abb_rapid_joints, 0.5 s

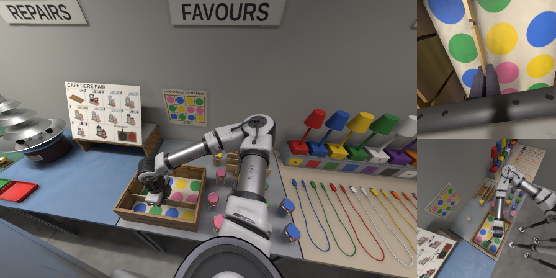R joints 8 100 -105 132 -93 72 23, 443 290 813, 0 0 -100, 98 18 0, 3. Torso joints 615. Base. Camera 249 26 1413, 70 23 -67, 31 -95 0
MoveAbsJ [8.0,100.0,-105.1,131.7,-92.5,72.5,22.6], vmax, fine, tool0;
g_MoveTo 3.5;
Set_torso [614.6];
Set_base [0.0,0.0,0.0];

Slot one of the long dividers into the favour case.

MoveAbsJ [7.9,99.9,-105.3,131.7,-92.7,72.4,22.7], vmax, fine, tool0;
g_MoveTo 28.5;
Set_base [-0.1,0.0,0.0];
